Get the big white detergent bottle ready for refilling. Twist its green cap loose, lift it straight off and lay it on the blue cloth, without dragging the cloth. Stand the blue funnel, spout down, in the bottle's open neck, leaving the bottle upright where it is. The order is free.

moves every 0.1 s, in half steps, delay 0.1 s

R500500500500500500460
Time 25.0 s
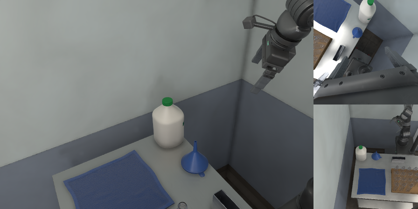C535 R566590413478590536527470591110e667580416

R489506512498508502460
R472514530493520507460
R461520542486542514463
R458522544479570525500
R457522542474590530500
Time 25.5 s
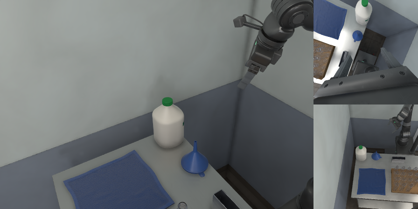C535 R560594420479591534550480584083e665579413

R461520542474596530500e469490466
R465518537474596530500e468490472
R467518537474598530500e466492470
R465520537476598528500e459492469
R465518537475598526500e454494472
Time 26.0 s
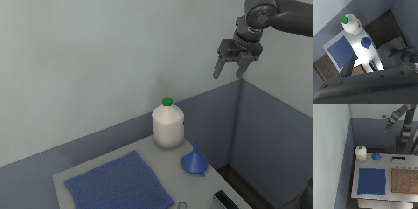C535 R550599431482594529598515512069e657576403

R465518537475600526500
R465518537477600523500
R465518535479600523500
R467520537479600521500
R467520537479600521500
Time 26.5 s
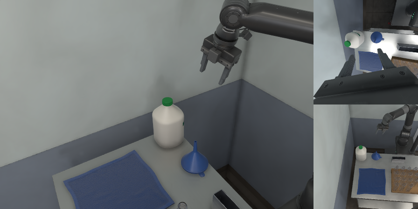C535 R540604441485596524561528426069e643575396

R465518537480602519500
R465518535480602519500
R465520535480602517500
R467520537482602517500e430514490
R465522537484602514500
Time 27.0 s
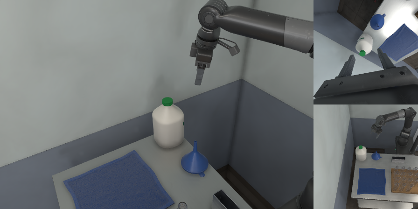C535 R531610451489598518469514406069e625577394

R464520533484602514500
R467522539484602512500
R467520537484602512500
R467522535485604510500
R467524535487604508500e424536509
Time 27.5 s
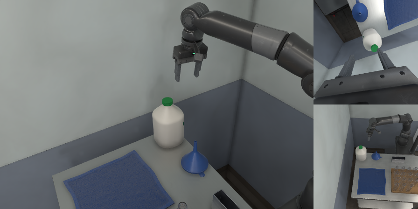C535 R522615461492599513404496471069e606583394

R467526535487604508500e425540510
R467526535487604508500
R468526533489604506500
R468528533488604504500
R470530532488604504500
